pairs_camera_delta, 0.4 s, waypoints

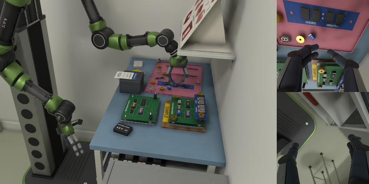R -320 276 1294, 22 91 34, 60 15 -79, 126, tips 0 -75 146, 12 74 147, -12 74 147. L 196 -51 1341, -1 91 41, 98 9 -17, 22, tips 0 20 145, 12 -19 147, -12 -19 147. Base. Camera 1503, 2 -86 -51

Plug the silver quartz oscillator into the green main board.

R: position x=+0 y=+0 z=+0 rotation rx=+0.0 ry=+0.0 rz=+0.0 index index_x=+0 index_y=+0 index_z=+0 middle middle_x=+0 middle_y=+0 middle_z=+0 | L: position x=+86 y=-19 z=+75 rotation rx=-5.5 ry=-9.6 rz=-6.7 grip=+1 thumb thumb_x=+0 thumb_y=+0 thumb_z=+0 index index_x=+0 index_y=+0 index_z=+0 middle middle_x=+0 middle_y=-1 middle_z=+0 | base forward=+0 left=+0 turn_left=+0.0
